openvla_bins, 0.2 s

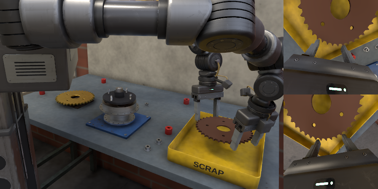R 314 149 704, -9 85 51, 94 -10 33, 71. L 247 82 875, 3 98 20, -94 9 -33, 71. Base. Camera 471, 3 -93 -36

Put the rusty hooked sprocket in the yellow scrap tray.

128 130 128 128 128 128 163 128 130 128 128 128 128 162 128 128 128
